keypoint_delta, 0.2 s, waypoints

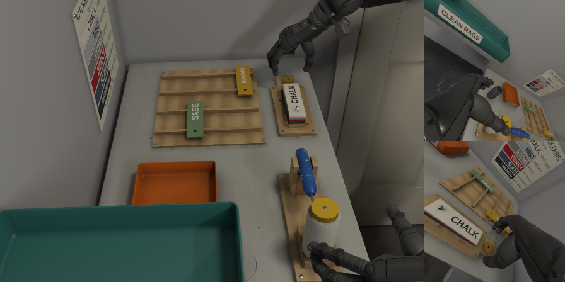R 188 655 1037, 0 99 11, -100 0 -2, 65, tips 15 8 125, 24 89 126, 6 87 125, -10 40 66, -21 39 60. L 171 487 373, -30 33 89, 91 -19 38, 96, tips 15 12 123, 21 -106 124, 4 -106 125, -13 -107 122, -28 -104 102. Base. Camera 721, -2 66 75, 100 3 0

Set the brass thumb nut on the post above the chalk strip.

R501503531482501477517500477t500508500i500490500m500492500r500500500l500500500 L500500500 B500500500
